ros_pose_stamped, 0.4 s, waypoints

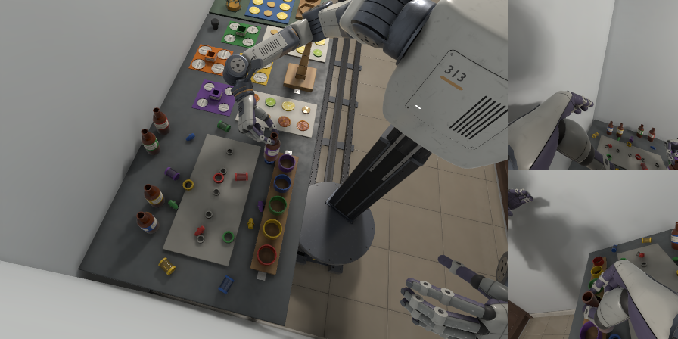R 266 -312 173, -23 83 -51, 96 28 1, 9, tips 15 29 124, 16 60 125, 6 45 62, -10 43 56, -22 42 51. L 425 113 414, -9 -85 -52, -85 34 -41, 96, tips 15 11 123, 21 -104 125, 4 -104 125, -13 -105 122, -28 -103 103. Base. Camera 662 -72 860, -37 -27 -89, -67 74 5
right_pose: {position: {x: 0.2655, y: -0.3119, z: 0.1733}, orientation: {x: -0.520, y: -0.695, z: -0.301, w: 0.394}}
right_gripper: {position: 0.0088}
right_thumb: {thumb_x: 0.0147, thumb_y: 0.0286, thumb_z: 0.1241}
right_index: {index_x: 0.0157, index_y: 0.0599, index_z: 0.1250}
right_middle: {middle_x: 0.0064, middle_y: 0.0449, middle_z: 0.0625}
right_ring: {ring_x: -0.0099, ring_y: 0.0429, ring_z: 0.0558}
right_little: {little_x: -0.0219, little_y: 0.0421, little_z: 0.0506}
left_pose: {position: {x: 0.4247, y: 0.1128, z: 0.4136}, orientation: {x: 0.405, y: -0.772, z: 0.410, w: 0.270}}
left_gripper: {position: 0.0960}
left_thumb: {thumb_x: 0.0151, thumb_y: 0.0109, thumb_z: 0.1234}
left_index: {index_x: 0.0211, index_y: -0.1037, index_z: 0.1249}
left_middle: {middle_x: 0.0040, middle_y: -0.1044, middle_z: 0.1253}
left_ring: {ring_x: -0.0125, ring_y: -0.1049, ring_z: 0.1216}
left_little: {little_x: -0.0282, little_y: -0.1032, little_z: 0.1029}
base: {forward: 0.0000, left: 0.0000, turn_left: 0.000}

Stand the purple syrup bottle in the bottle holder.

right_pose: {position: {x: 0.2319, y: -0.2649, z: 0.1558}, orientation: {x: -0.480, y: -0.724, z: -0.278, w: 0.410}}
right_gripper: {position: 0.0000}
right_thumb: {thumb_x: 0.0163, thumb_y: 0.0398, thumb_z: 0.1212}
right_index: {index_x: 0.0177, index_y: 0.0479, index_z: 0.1209}
right_middle: {middle_x: 0.0063, middle_y: 0.0451, middle_z: 0.0633}
right_ring: {ring_x: -0.0102, ring_y: 0.0423, ring_z: 0.0560}
right_little: {little_x: -0.0215, little_y: 0.0421, little_z: 0.0505}
left_pose: {position: {x: 0.4246, y: 0.1129, z: 0.4136}, orientation: {x: 0.405, y: -0.772, z: 0.410, w: 0.271}}
left_thumb: {thumb_x: 0.0151, thumb_y: 0.0113, thumb_z: 0.1235}
left_index: {index_x: 0.0211, index_y: -0.1034, index_z: 0.1245}
left_middle: {middle_x: 0.0039, middle_y: -0.1046, middle_z: 0.1253}
left_little: {little_x: -0.0282, little_y: -0.1033, little_z: 0.1032}
